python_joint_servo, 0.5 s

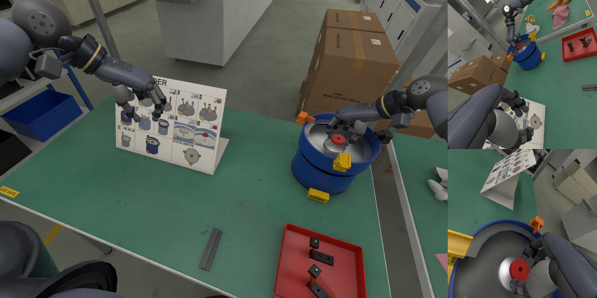R joints 75 31 -68 62 98 -70 -46, 659 -147 997, 0 0 -100, 34 94 0, 21, tips 15 22 124, 15 70 125, 6 45 62, -10 43 56, -22 42 51. L joints 72 87 -53 116 113 -74 -25, 419 329 1134, 0 0 -100, -57 82 0, 25, tips 15 -27 124, 23 -67 125, 6 -67 125, -10 -41 66, -22 -39 60. Torso joints 729. Base. Head 20 48. Camera 124 27 1439, 63 23 -74, 34 -94 0
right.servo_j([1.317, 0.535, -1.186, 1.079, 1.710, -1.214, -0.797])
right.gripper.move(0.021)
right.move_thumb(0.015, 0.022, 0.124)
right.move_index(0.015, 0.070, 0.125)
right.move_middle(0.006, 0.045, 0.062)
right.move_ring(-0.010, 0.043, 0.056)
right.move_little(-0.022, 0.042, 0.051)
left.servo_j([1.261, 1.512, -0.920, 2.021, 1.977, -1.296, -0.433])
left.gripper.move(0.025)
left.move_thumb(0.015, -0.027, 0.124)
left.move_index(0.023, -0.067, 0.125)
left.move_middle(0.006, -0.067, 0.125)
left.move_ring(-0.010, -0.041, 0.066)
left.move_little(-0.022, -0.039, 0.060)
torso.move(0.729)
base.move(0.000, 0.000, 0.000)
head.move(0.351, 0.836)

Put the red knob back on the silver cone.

right.servo_j([1.311, 0.625, -1.246, 1.311, 1.463, -1.047, -0.231])
right.gripper.move(0.006)
right.move_thumb(0.016, 0.040, 0.120)
right.move_index(0.018, 0.053, 0.121)
right.move_middle(0.006, 0.044, 0.063)
left.servo_j([1.260, 1.513, -0.920, 2.020, 1.977, -1.295, -0.434])
left.move_thumb(0.015, -0.026, 0.124)
left.move_little(-0.022, -0.040, 0.059)
